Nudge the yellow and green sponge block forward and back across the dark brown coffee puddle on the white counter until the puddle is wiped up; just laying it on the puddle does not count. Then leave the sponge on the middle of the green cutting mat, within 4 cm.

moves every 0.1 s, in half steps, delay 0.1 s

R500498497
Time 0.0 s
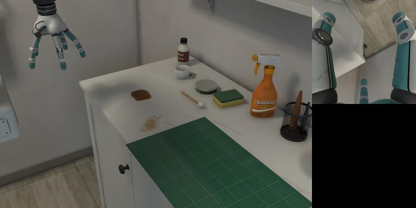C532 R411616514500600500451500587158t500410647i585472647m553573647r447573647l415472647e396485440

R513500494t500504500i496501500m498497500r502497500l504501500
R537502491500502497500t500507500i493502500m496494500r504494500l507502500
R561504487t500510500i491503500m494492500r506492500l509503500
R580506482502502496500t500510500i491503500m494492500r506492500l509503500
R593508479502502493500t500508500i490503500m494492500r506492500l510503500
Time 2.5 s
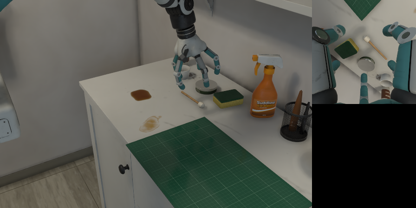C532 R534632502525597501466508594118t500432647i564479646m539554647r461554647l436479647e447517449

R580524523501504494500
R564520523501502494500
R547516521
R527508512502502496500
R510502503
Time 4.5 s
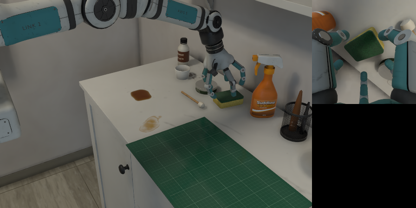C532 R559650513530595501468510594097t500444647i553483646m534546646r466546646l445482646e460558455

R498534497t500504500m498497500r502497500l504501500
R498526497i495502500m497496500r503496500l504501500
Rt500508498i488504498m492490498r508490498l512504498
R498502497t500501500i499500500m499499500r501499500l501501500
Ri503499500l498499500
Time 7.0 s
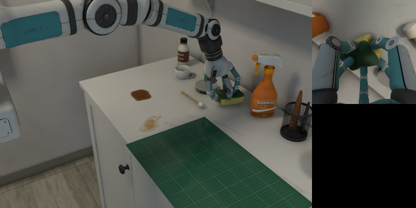C532 R558653512530595501468510594051t500467646i533489646m519528646r480527646l471490645e460562455

R441446493500498500500
R422462496500494500500t500504499
R409480496501492502500
R404492495500492503500i494502499
R401496495498492501500r504496499
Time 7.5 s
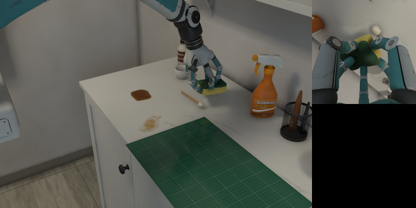C532 R538643512531595503463509593050t500467647i533489646m519528646r480526646l472491645e453533455

R399498496500492500500t500505498m497494498
R398498497500492500500
R399498499500492503500
R401500497500492503500l502501500
R402506496498490501500
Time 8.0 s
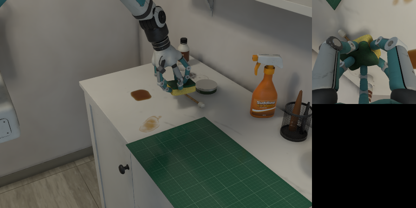C532 R511643512530595505456509589049t500468646i532490646m519527646r481526646l472491645e440516455

R408516497500490500500
R421532497t500504499
R439544497
R459550497
R475544497i496501499m498496499r503497499l501500500
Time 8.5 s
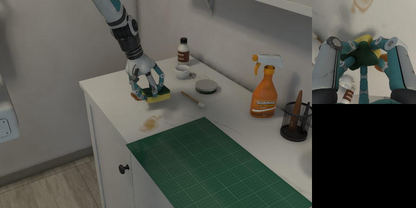C532 R490652511530595506452509587049t500468646i532490646m519527646r481526646l472491645e432511458

R486536496t500503499r502498499l499500500
R492522496i497501499m499497499
R495510497t500502499m499497499r502498499
Rt500503499
Rt500504499i496502499m498496499r504497499l502501500
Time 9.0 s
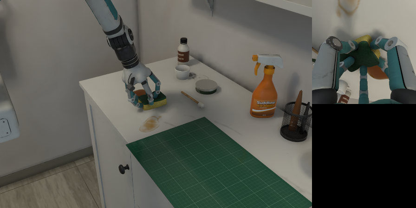C532 R487658511530595506452509587051t500467647i532489647m519527646r479526646l471490645e433515461

Rt500506498i494502498m497494498r505495498l503501499
R497504502
R490502516
R481502531t500505499m498496499l502501500
R472502542i496502499r503497499
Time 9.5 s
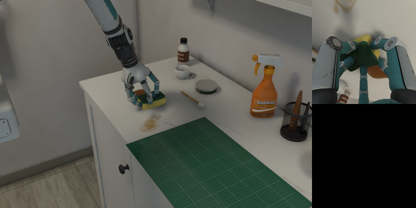C532 R486658514530595506452509587048t500468646i531489646m518526646r480525646l472490645e432515462

R469502551
R465502556t500504499i497502499m499498499r503499499l501502500
R465502559i497502499r502499499l500501500
R463502560t500503499i498501499m500499499l499501500
R465502559m500499500r502500500
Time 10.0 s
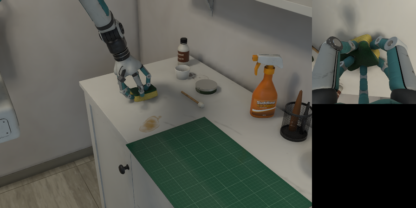C532 R478658528530595506452510587049t500467647i532489646m518526646r480525646l472489645e427519468

R467502555t500503499i498501500l499501501
R470502549t500505499i496502499m499497499r503498499l501502500
R474502541i495503499m498496499r504497499l502502500
R480502523
R493502491i496502499r503498499l501502500
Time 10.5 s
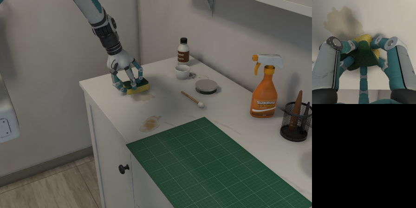C532 R470658541530595506452510587050t500466647i532489647m518527646r480526647l471489646e422524474

R503502459t500504498i497502499m499498499
R510502438t500504499i498501499m500498500r502499499l500501500
R518502427t500503499
R528504423
R535504426t500502499i499500500
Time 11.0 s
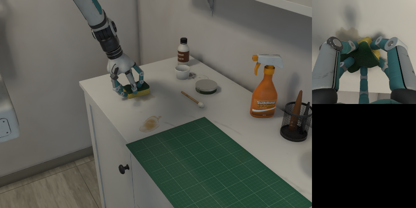C532 R472658530530595507452509587052t500467647i532490646m519529647r479528647l470491646e423519470

R536502430m500497499
R533502435l500499501
R528504445i498500499m499496499l500499500
R522504467t500504499i496501499m498495499r503496499l501499500
R515502506r503495499l502499500
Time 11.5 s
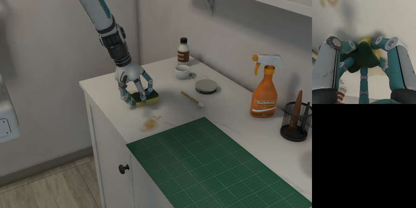C532 R481658515530595507452509587053t500467647i533490647m520529647r480528647l470492646e429515463

R510502541i495501499m497494498
R504502563l501500500
R493504572i496502499m498496499r502498499l500501500
R478502572t500503499i497502499m499497499l499501500
R467502567
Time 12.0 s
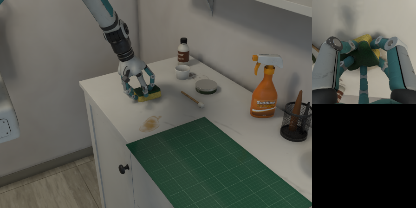C532 R482658528530595506452510587050t500467647i532489647m519527647r480526647l471489646e429520468

R463502563i498501499m500498499
R465502556
R471502547t500505499i496502499m499497499l501502500
R480502526t500506499i495503499m498496499r503497499l503502500
R493502488t500506498i494503498l503502499
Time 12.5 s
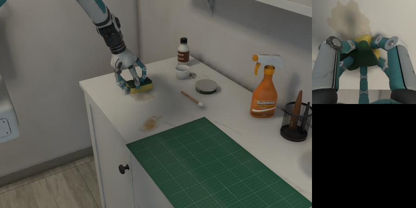C532 R473658543530595506452510587051t500466647i533488647m519527646r480526646l470489646e423526475

R507502454i496502499
R515502429t500504498m499497499r503498499l501501499
R523502420t500503499i498500499r502498499l500500501
R533502417i498500500m500497500
R539504418m499497499
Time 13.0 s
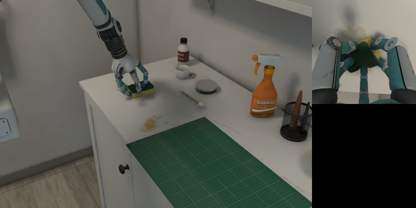C532 R477658530530595507452509587051t500468647i532490646m519528647r480528647l470491646e425520470

R540504422
R538504429
R533502438t500502499i498500499r502497499l500499500
R523502451m499497499
R510504471
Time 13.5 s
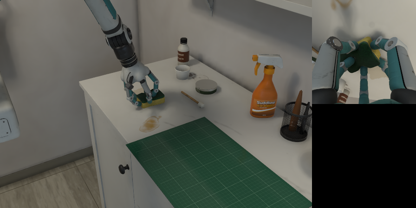C532 R486658513530595507452509587052t500467647i532490647m519529647r480528647l470491646e432515462

Rt500504499i496501499m498495499r503496499l502499500
Rt500506499i494502498m497493498r505494498l504500499
R501502494i493502498m496492498r505493498l505500499
R504494489t500504499i495501499m497494498r504494498l503500499
R508474481i497501499m498495499r503496499l501500500
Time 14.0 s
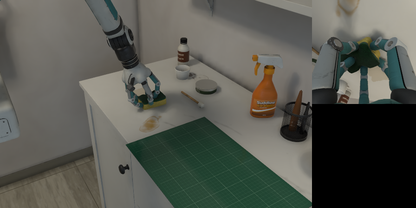C532 R487658511530595507452509587049t500469647i531490646m518528647r481527647l472492646e433515461

R514456466t500502499m499496499r502497499
R522442447i498501499m499497499r502498499l499500500
R529444428500502500500m499497499
R537460412500506500500t500503499
R542476402498508501500i498500499r502498499
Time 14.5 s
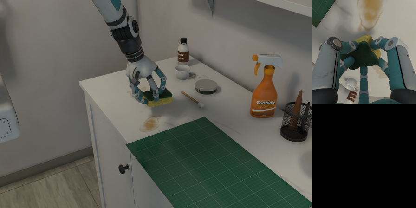C532 R493646498530595506453509588051t500468647i532490647m519528647r480527647l471491646e432506451

R545488400498508501500t500502499m499497499
R544496398500506500500
R544498398500506500500l499500500
R544498398500506500500t500504499l500500501
R544498398499506498500i495502499m498495499r502497499l501500500
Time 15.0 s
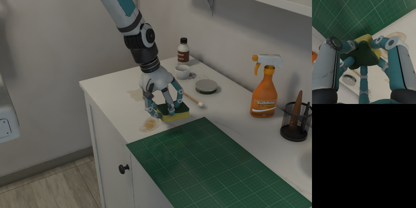C532 R506645471529596504458509590052t500466647i534489647m519529647r480527647l470491646e438501438

R544498398499506498500t500505499r503497499l502500500
R543498399500508500500t500504499l501500500
R544498398500508500500i496501499m498496499r502497499
R544502398499508498500t500503499i497501499m499497499r502498499
R542508402499508498500
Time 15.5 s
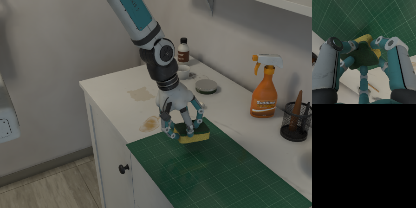C532 R518645443530595503464509593051t500467647i533489647m519528647r480527647l471490646e444501424

R538518413l499500500
R531526427500504500500
R522534444
R516536462r502498499
R508532478
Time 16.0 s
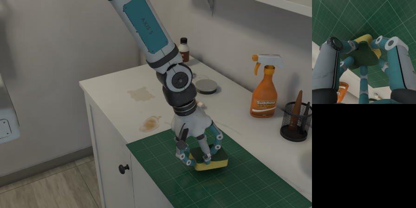C532 R527652424530595501468509594052t500467647i533489647m520528647r480527647l470490646e453506414

R504522489m499497499
R501510494
hold
hold
R499496498t500502499i498501499r501498499
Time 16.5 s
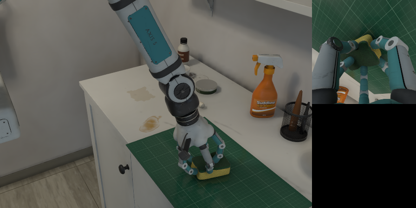C532 R528656421530595501468509594052t500467647i533489647m520529647r480528647l470491646e456510413

R499492498t500493502i506498502m504504502r496506502l491497503
R499482498t500468505i529491505m518524505r482525505l467489506
R499472498t500450500i546485500m530539500r473537501l454485502
R499454498t500455496i541487497m527536496r473537496l455485496
R497438500i527491494m517523494
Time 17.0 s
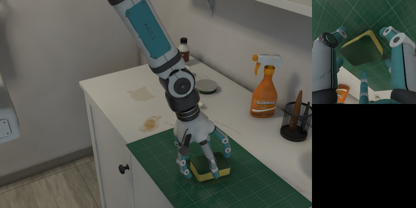C532 R528652421530595501468509594126t500427651i567478651m542557652r460556651l435479652e454507413

R497426500t500490497i512496497r492511496l486495496
R499424498
R499434498
R499450498
R500472500
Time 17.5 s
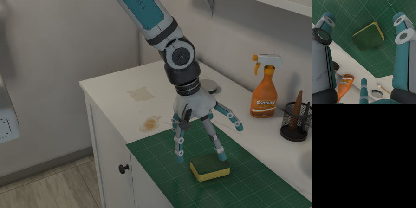C532 R528633421530595501468509594158t500410647i586472647m553573647r448572646l414472646e444497411

hold
hold
hold
hold
hold
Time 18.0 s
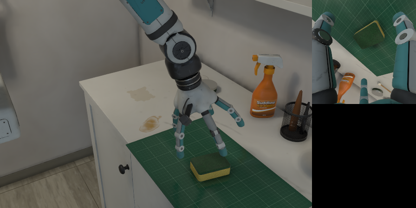C532 R528631421530595501468509594158t500410647i586472647m553573647r448572646l414472646e442496411

hold
R497500500
hold
hold
hold
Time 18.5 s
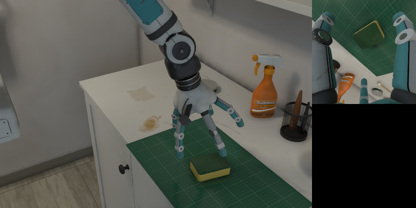C532 R528632422530595501468509594158t500410647i586472647m553573647r448572646l414472646e442496411

hold
hold
hold
hold
hold
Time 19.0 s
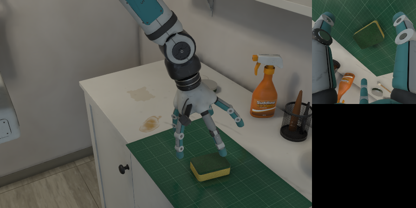C532 R528632422530595501468509594158t500410647i586472647m553573647r448572646l414472646e442496411

hold
hold
hold
hold
hold
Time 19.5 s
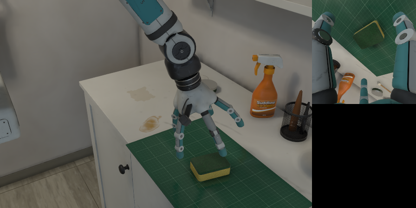C532 R528632422530595501468509594158t500410647i586472647m553573647r448572646l414472646e442496411

hold
hold
hold
hold
hold
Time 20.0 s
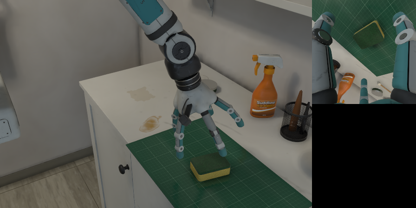C532 R528632422530595501468509594158t500410647i586472647m553573647r448572646l414472646e442496411

done
